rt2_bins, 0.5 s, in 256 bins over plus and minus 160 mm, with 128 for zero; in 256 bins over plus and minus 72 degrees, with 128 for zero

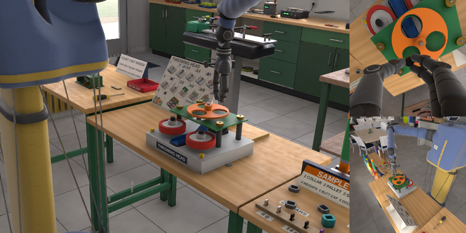R 609 -314 1009, 1 -1 -100, 49 87 0, 11, tips 0 -17 175, 15 17 177, -15 16 177. Base. Camera -515 -1518 1548, 55 75 -36, 81 -58 3

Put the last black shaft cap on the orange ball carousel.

0 112 162 118 128 128 128 255 128 123 130 128 132 130 128 132 130 128 128 128
